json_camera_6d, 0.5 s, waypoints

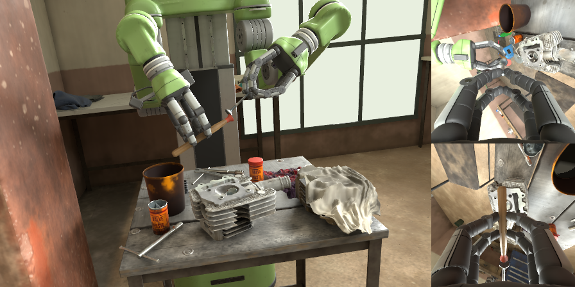R -37 -16 691, 51 86 2, -20 10 97, 7, tips 18 -12 146, 18 11 146, -18 11 145, -18 -12 145. L 80 -114 703, -71 68 -17, 67 73 14, 0, tips 19 7 146, 18 -8 146, -18 -5 146, -18 6 145. Base. Camera 398, -9 -95 -29
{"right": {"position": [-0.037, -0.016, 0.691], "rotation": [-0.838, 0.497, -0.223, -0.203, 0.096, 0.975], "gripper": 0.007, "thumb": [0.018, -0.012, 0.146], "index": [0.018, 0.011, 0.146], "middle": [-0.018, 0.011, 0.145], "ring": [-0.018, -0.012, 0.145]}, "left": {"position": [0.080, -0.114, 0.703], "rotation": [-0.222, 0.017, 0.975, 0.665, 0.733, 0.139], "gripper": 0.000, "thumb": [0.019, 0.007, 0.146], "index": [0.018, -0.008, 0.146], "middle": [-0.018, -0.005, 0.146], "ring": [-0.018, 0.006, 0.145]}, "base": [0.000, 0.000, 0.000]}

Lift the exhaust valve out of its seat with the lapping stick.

{"right": {"position": [-0.066, -0.005, 0.684], "rotation": [-0.838, 0.497, -0.224, -0.203, 0.096, 0.974], "gripper": 0.000, "thumb": [0.018, 0.013, 0.132], "index": [0.019, -0.024, 0.122], "middle": [-0.017, -0.023, 0.124], "ring": [-0.017, 0.024, 0.122]}, "left": {"position": [0.003, -0.085, 0.733], "rotation": [-0.016, -0.029, 0.999, 0.845, 0.535, 0.029], "gripper": 0.000, "thumb": [0.019, -0.005, 0.141], "index": [0.018, 0.007, 0.139], "middle": [-0.018, 0.009, 0.139], "ring": [-0.018, -0.008, 0.139]}, "base": [0.000, 0.000, 0.000]}
